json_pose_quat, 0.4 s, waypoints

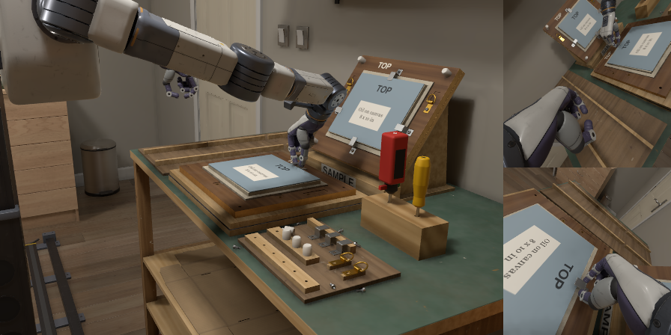R 650 -40 73, -5 -9 -99, 0 100 -9, 5, tips 15 33 124, 16 62 126, 7 44 69, -10 41 61, -22 40 55. L 451 321 203, 0 0 -100, -90 43 0, 5, tips 18 -33 106, 18 -61 108, 6 -43 74, -10 -40 66, -22 -39 60. Base. Camera -100 -1201 493, 44 85 -30, 89 -46 0
{"right": {"position": [0.650, -0.040, 0.073], "rotation": [0.027, 0.000, -0.999, 0.045], "gripper": 0.005, "thumb": [0.015, 0.033, 0.124], "index": [0.016, 0.062, 0.126], "middle": [0.007, 0.044, 0.069], "ring": [-0.010, 0.041, 0.061], "little": [-0.022, 0.040, 0.055]}, "left": {"position": [0.451, 0.321, 0.203], "rotation": [0.002, 0.532, -0.847, 0.000], "gripper": 0.005, "thumb": [0.018, -0.033, 0.106], "index": [0.018, -0.061, 0.108], "middle": [0.006, -0.043, 0.074], "ring": [-0.010, -0.040, 0.066], "little": [-0.022, -0.039, 0.060]}, "base": [0.000, 0.000, 0.000]}

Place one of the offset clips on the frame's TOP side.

{"right": {"position": [0.650, -0.041, 0.072], "rotation": [0.028, 0.002, -1.000, -0.004], "gripper": 0.000, "thumb": [0.016, 0.037, 0.123], "index": [0.016, 0.057, 0.125], "little": [-0.021, 0.040, 0.055]}, "left": {"thumb": [0.018, -0.032, 0.106], "index": [0.018, -0.061, 0.107], "middle": [0.006, -0.044, 0.074], "little": [-0.021, -0.040, 0.060]}}
